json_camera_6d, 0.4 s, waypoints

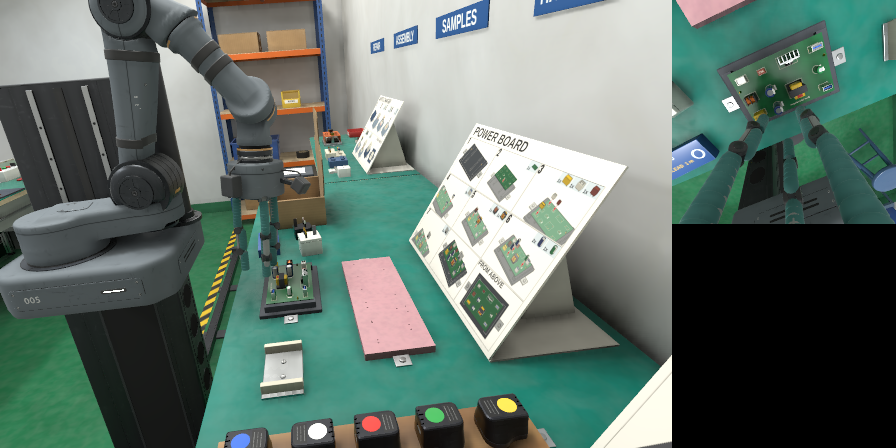R -145 77 775, 1 96 27, 43 24 -87, 50. Base. Camera 396, -7 -93 -36
{"arm": {"position": [-0.145, 0.077, 0.775], "rotation": [0.902, -0.122, 0.413, 0.431, 0.243, -0.869], "gripper": 0.050}, "base": [0.000, 0.000, 0.000]}

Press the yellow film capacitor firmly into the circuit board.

{"arm": {"position": [-0.146, 0.068, 0.768], "rotation": [0.903, -0.114, 0.415, 0.430, 0.236, -0.871], "gripper": 0.049}, "base": [0.000, 0.000, 0.000]}
